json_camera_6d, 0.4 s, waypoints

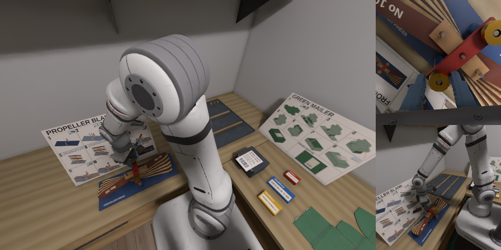R -269 174 610, -1 70 72, -22 70 -68, 36. Base. Camera 660, 0 -70 -71
{"arm": {"position": [-0.269, 0.174, 0.610], "rotation": [0.976, 0.163, -0.146, -0.218, 0.696, -0.684], "gripper": 0.036}, "base": [0.000, 0.000, 0.000]}

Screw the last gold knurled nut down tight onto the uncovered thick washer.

{"arm": {"position": [-0.269, 0.175, 0.610], "rotation": [0.949, -0.218, 0.228, 0.315, 0.683, -0.659], "gripper": 0.036}, "base": [0.000, 0.000, 0.000]}
